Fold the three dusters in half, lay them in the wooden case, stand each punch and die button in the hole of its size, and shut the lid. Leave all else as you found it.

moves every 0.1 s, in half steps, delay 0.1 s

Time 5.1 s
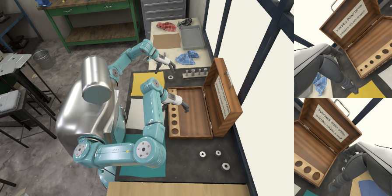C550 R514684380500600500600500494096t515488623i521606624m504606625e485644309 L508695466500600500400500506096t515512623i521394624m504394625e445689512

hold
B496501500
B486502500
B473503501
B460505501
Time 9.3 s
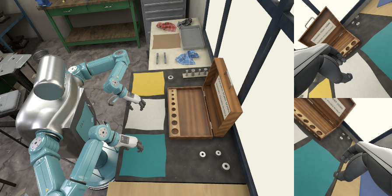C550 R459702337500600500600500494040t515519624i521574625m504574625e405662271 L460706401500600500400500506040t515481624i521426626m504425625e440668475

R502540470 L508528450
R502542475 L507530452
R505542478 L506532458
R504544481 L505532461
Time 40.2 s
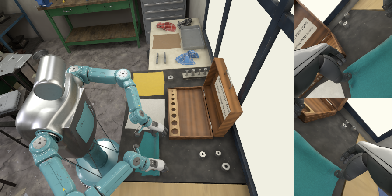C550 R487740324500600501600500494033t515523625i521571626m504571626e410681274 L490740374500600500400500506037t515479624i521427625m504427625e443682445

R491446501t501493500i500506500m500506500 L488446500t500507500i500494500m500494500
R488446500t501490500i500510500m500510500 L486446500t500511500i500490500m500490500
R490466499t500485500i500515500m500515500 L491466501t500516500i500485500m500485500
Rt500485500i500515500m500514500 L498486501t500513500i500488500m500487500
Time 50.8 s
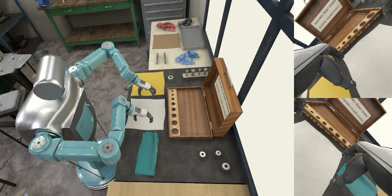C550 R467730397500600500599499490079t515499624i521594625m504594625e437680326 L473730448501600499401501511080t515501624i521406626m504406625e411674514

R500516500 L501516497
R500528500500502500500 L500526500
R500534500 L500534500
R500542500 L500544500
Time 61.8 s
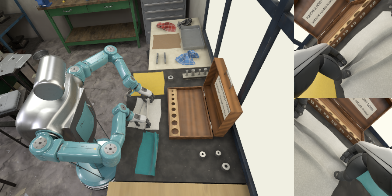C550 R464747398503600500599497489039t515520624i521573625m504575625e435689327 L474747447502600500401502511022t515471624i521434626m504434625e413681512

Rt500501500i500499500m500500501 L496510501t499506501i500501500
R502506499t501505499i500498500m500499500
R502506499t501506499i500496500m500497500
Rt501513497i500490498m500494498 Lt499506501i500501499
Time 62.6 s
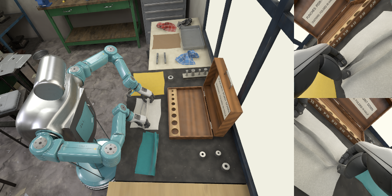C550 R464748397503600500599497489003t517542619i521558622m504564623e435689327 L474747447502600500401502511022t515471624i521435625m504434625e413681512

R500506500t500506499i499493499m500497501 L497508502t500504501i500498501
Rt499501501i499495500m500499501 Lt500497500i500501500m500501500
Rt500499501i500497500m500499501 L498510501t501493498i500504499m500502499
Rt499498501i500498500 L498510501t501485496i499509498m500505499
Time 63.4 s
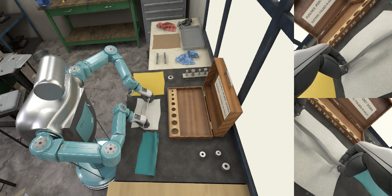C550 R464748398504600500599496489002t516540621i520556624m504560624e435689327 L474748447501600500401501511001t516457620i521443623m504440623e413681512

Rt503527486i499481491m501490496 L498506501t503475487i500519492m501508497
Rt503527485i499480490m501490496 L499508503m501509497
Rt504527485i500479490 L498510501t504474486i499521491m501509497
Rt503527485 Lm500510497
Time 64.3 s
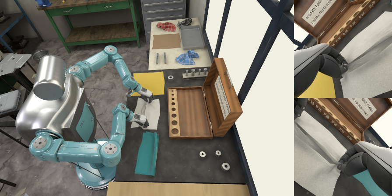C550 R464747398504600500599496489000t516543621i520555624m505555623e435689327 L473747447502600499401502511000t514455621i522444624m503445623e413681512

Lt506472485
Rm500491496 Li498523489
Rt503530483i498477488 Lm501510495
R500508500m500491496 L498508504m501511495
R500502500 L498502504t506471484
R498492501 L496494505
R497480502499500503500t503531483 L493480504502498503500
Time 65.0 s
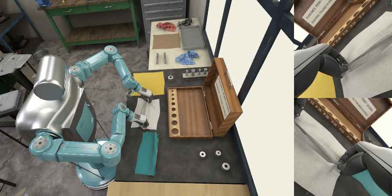C550 R464747398504600500599496489000t517543622i522555624m505554623e435689328 L473747447501600500401501511000t514455621i521443625m503445624e413681512

R497470502499498503500i497476488 L489468502t506471483i498524488
R495462503499498503500 L487460502501498502500
R492460503499498503500m500492496 L485458503
R491458504499498503500 L483456504501496502500i497524488m502511494
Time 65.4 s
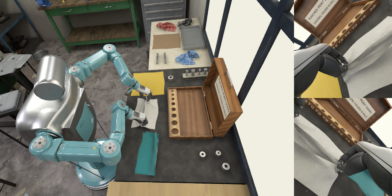C550 R463740398502600500599498490000t517544622i522555625m505552623e436686327 L471740448500600501400500510000t515455622i523443625m503446624e412679514

R489458502498498501500 L479458501
R488458503498496501500t503531483m500492496 L478460503500498500500
R485460503 L476462504500498500500
R483460504501498502500i497475487 L473462503498496501500
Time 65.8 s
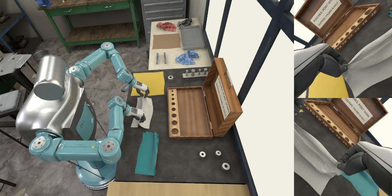C550 R461731399501600499600499492000t517544622i522555625m505552623e437681328 L466731449500600501400500508000t515455621i522443625m504445624e409675516

R481462503501498502500t503531482m500491496 L472462501
R479466501i497474487 L471464502501498502500
R477468501e502472503 L469468504e486480507
R475472502t504532482e502464506 L469474504
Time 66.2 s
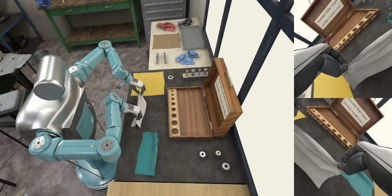C550 R456724399500600499600500493000t517544622i521555625m503551623e437676328 L460723449499600501400499506000t515455621i522443625m504445624e406673518

R478478503i498473486e501470504 L473478503500500500500
R482486502m502491495e501478504 L479484501
R488490500e499480503 L488488500
Ri498473486 L493496500
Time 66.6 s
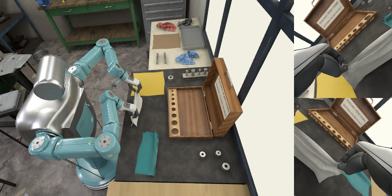C550 R452719400500600499600500493000t516544623i521555626m505551623e437670329 L455719450499600501400499506000t515455621i522443625m504445624e403670519

R498498501
hold
hold
hold
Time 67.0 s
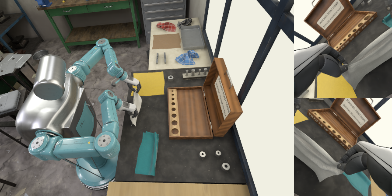C550 R452719400500600499600500493000t517544623i522555626m506551624e437669329 L454719450499600501400499506000t515455621i522443625m504445624e402670519

hold
hold
hold
hold
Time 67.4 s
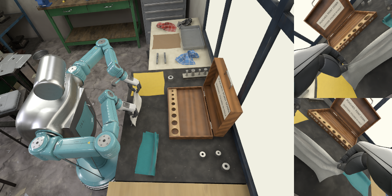C550 R452719400500600499600500493000t517544623i522555626m506551624e437669329 L455719450499600501400499506000t515455621i522443625m504445624e402670519

hold
hold
hold
R504504499 L504504499
R509510499500498500500 L509510499
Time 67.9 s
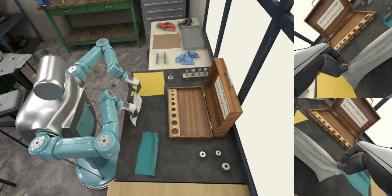C550 R452719400500600499600500493000t517544623i522555626m506551624e437669329 L455719450499600501400499506000t515455621i522443625m504445624e402670519

R513518498 L513516498
R519520500 L519520497499500498500
R523522499501500502500 L525522498
R529524498 L531522499499500498500
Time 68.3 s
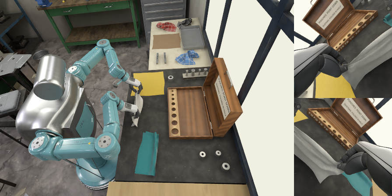C550 R454722400500600499600500494000t517544623i522555626m506551624e437670328 L457722449499600500400499506000t515455621i522443625m504445624e404671519

R532522498 L534520497
R535518499502498499500 L534518497
R537516498 L535516499
R538516497 L538516499
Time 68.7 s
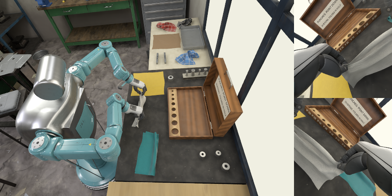C550 R461726399499600500600501494000t517544623i522555626m506551624e437672327 L464726449500600500400500506000t515455621i522443625m504445624e407673517

R537518498 L537516498
R537518498 L537518498
R535518499 L534520497
R535520499 L534522497
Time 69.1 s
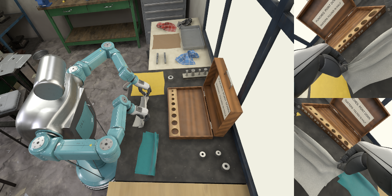C550 R469730399499600500600501495000t517544623i522555626m506551624e437674327 L472730448500600500400500506000t515455621i522443625m504445624e411674514

R532524498 L532522498
R532524498 L532522498
R531524499 L532524498
R531526499 L531526499e517504486
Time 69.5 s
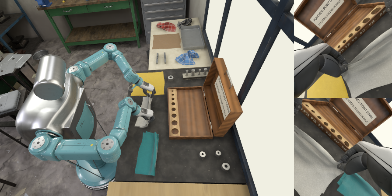C550 R476735398499600500600501495000t517544623i522555626m506551624e437677328 L479734448500600500400500506000t515455621i522443625m504445624e415676511

R529528498 L531526499
R527528497 L528526499
R523524499 L525526498
R521522499 L521524499
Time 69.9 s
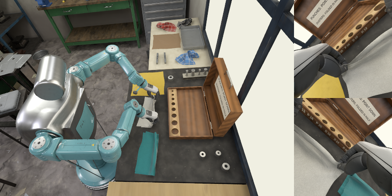C550 R482740398499600500600501495000t517544623i522555626m506551624e437680329 L485740448500600500400500506000t515455621i522443625m504445624e419678508

R516518499 L516518499
R512514500 L509512499
L504506499
hold
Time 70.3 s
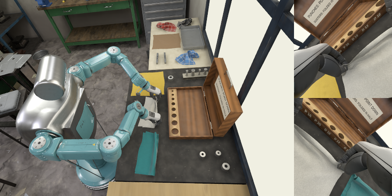C550 R486744398499600500600501495000t517544623i522555626m506551624e437682331 L489744447500600500400500506000t515455621i522443625m504445624e420680506

hold
hold
R503500501500502500500t503529484i498476488m499492496 L503500501t505474486i498522490m501510495
R506498498t501516493i498486494m499497499 L506498501t503487495i499513495m501504498
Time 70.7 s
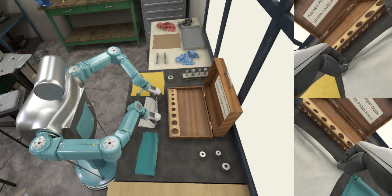C550 R486744398500600500600500495000t517544623i522555626m506551624e437682331 L489744447500600500400500506000t515455621i522443625m504445624e421680506

R506498498t499494500i500503499m499508501 L507498500t501509502i499497500m500493501
R506498498499500498500t499493502i500502500m499506502 L506498498t500510503i499498501m500496501
R504498499499500496500t499486502i501508500m499512502 L504498499t500517502i499492500m500491500
Rt499491502i500505501m499504501 L501498502501500497500t500509501i500496500m500497500
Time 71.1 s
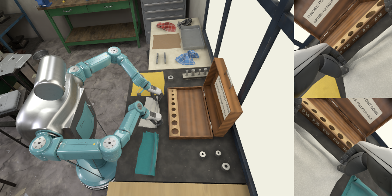C550 R487744398500600500600500494003t516539624i521557625m504557625e437682331 L490744447500600500400500506006t515462624i521441625m504441625e421680505

R500498500499500496500t500491500i500508500m500507500 L498496501501500494500t500509500i500493500m500494500
R498496501499500496500t500499500i500501500m500501500 L497498499498500494500t500502500i500498500m500498500
R496498501499500496500t500495500i500505500m500506500 L496498501499500496500t500506500i500493500m500493500
R493500500499500496500t500499500i500501500m500502500 L494500499499500496500t500502500i500498500m500497500
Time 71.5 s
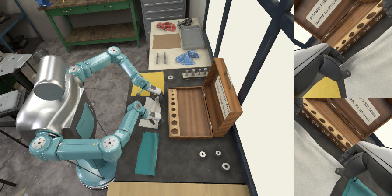C550 R487743398504600500600496494018t515530625i521564626m504564626e437682331 L490743447504600500400504506022t515472624i521435625m504435625e420680506

Rt500493500i500507500m500507500 L494500499t500507500i500493500m500493500
R496500501t500499500i500501500m500501500 L496502501t500503500i500498500m500498500
R494500502501500497500t500494500i500506500m500505500 L496502501501500497500t500508500i500493500m500493500
R494502502t500499500i500501500m500501500 L496502501t500503500i500498500m500498500
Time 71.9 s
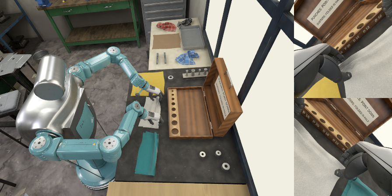C550 R486744398505600499600495494027t515525625i521568626m504569626e437682330 L489743447505600500400505506033t515477624i521429625m504429625e419680507

R496508501501500497500t500493500i500507500m500506500 L496506501501500497500t500507500i500493500m500493500
R497510499t500489500i500510500m500510500 L497510502t500511500i500489500m500490500
Rt500484500i500515500m500515500 Lt500515500i500485500m500485500
R500502500t500483500i500517500m500517500 L500502500t500514500i500486500m500486500
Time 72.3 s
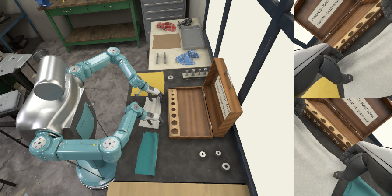C550 R485745398507600500600493494045t515517625i521577626m504577626e437682330 L489745448507600500400507506053t515487624i521419625m504419625e419681507

Rt500487500m500513500
hold
hold
hold
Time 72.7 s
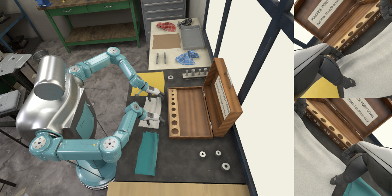C550 R485745398507600500600493494075t515501625i521592626m504592626e437683330 L489745448507600500400507506075t515498624i521408625m504408625e419682507

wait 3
R500502500 L500502500
hold
R500502500 L500504500
R500502500
Rt500502500i500498500m500498500 L500502500t500498500
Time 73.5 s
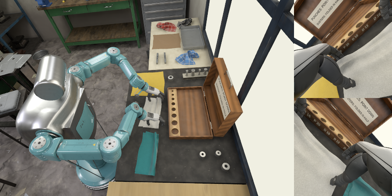C550 R485745398507600500600493494076t515501625i521592626m504593626e437683330 L489745448507600500400507506076t515499624i521408625m504408625e419682507

R503502501t500504500 L502502499t501494500i500503500m500502500
R504500499t500499500i500501500m500500499 L504502499t500496500m500503500
R504500499t500503500i500497500m500496500 L507502500t500494500i500504500
R506500498t500507500m500497500 Lt500499500i500501500m500501500
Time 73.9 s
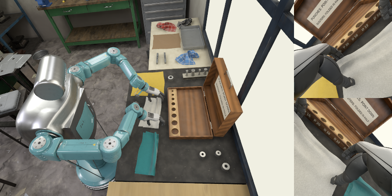C550 R486746398507600500600493494072t515503625i521591626m504591625e437683330 L489746447507600500400507506070t515494624i521410625m504409625e419682507

R507500500t500499500i500502500m500499500 L504500499t500498500i500504500m500504500
R506500501t500502500i500498500m500496500 L506500498t501487500i500509500m500505500
R504500499t500503500m500495500 L506502498t502471496i499518499m500510499
R504500499t500507500i500493500 L506502498t503459490i499526496m500515498
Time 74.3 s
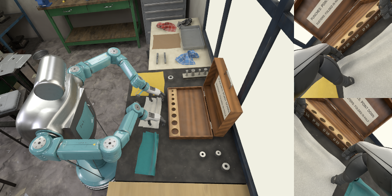C550 R487746398507600500600493494069t515505625i521590626m504588625e437683331 L490746447507600500400507506061t515490624i521415625m504413625e420682506

R506500498t500503500i500497500m500495500 L506502501i500522495m500515497
R507500500t500503500i500497500m500495500 L506502501t501484494m500511498
Ri500497500m500495500 L504502499t499505502i500499500m500502500
R504500499t500503500i500496500 L504502499t498522507i500488503m500495502
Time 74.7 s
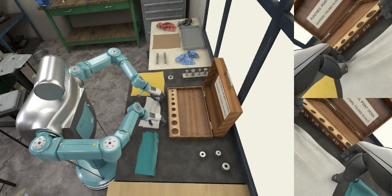C550 R488746398507600500600493494058t515510625i521584626m504581626e437683331 L491746447507600500400507506004t518454617i521439622m504430622e420682506

Rt500503500 Lt498530508i500483504m500491503
Rt500503500i500496500 Lt499524505
Ri500498499m500498499
Rt500500499m500500499 L500500500t500507500i500498500
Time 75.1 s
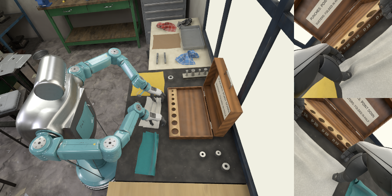C550 R489746398507600500600493494051t515513625i521580626m504579626e437683331 L492746447507600500400507506041t515479624i521424626m504423625e420682506

Rt500502500i500498500m500499500 Lt499505500
Rt501509499i500493500m500497500
Rt500501500i500500501m500501500
Ri500502500
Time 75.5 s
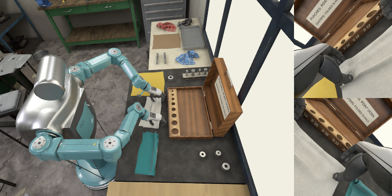C550 R489746398507600500600493494045t515516624i521576625m504577625e437683331 L492746447507600500400507506049t515485624i521422626m504422625e420682506

hold
hold
Rt500498500i500501500 Lt500498500i500502500m500502500
R500502500t500499500i500501500 L500502500t500496500i500503500
R500504500 L500504500t500498500i500502500
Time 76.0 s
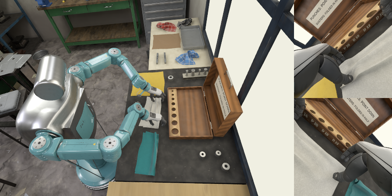C550 R489746398507600500600493494048t515515624i521578625m504579625e437683331 L492746447507600500400507506048t515486624i521422626m504422625e420682506

R500506500 L500506500t500495499i500503499m500502499
R501506502 Lt501491499i500505499m500503499
R501506502 Lt501492499
R502508499 Lt501495500i500502500
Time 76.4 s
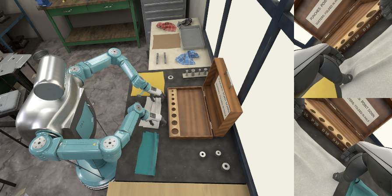C550 R489746398507600500600493494049t515515624i521579625m504579625e436683331 L492747447507600500400507506042t515482624i521426625m504425625e421682505

L503504501t500498500
L503506501t500499500m500501500
R500506500
Lt500499500
R503506501t501501500i500499500 L504506502t500500501i500499500
R506506498t501502500i500498500m500499500 L506506501t500501501m500499501
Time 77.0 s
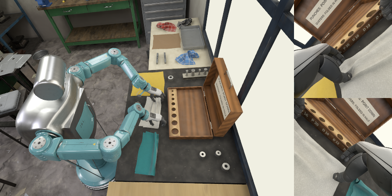C550 R489746398507600500600493494049t515515624i521579625m504579625e436683331 L492747447507600500400507506037t515479624i521428625m504427625e421683505

R509506499t501504500 L507506500i500498501
R509506499t500502500 L509506499t500499500
R509506499t500504500i500498500 L510508501m500501500
R509506499t501511499i500493499m500497500 L510506501t500496500i500502500m500502500
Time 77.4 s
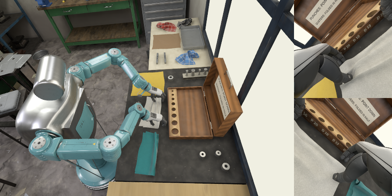C550 R490746398507600500600493494049t515513624i521577625m504578625e436683332 L493746447507600500400507506042t515483625i521426626m504426625e421683505

R511506498t501505500i500498500 L508506502t500493499i500504499
R511506498t501508499i500496499 L510506501t500496500i500502500m500502500
R509504499t500501500i500501500 L510506501t500495499i500503499
R509506499t500504500i500498500 L509504499t501491498i500505499m500502499
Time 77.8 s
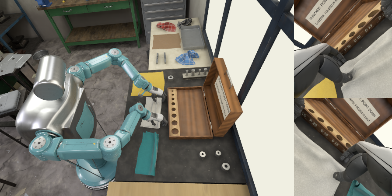C550 R491746397507600500600493494040t515518624i521572625m504575625e436683332 L495747447507600500400507506039t515482625i521429625m504428625e422683504

R509506499t501510499i500494500m500497500 L509504499t501495500i500502500m500501500
R509506499t500500501i500499500 L509504499t501489498i500506499m500503499
R509506499t500507500i500498500m500498500 L507504500t502481495i500511497m500507498
R509504499t500501500i500503500 L507506500t502477494i500514496m500509498
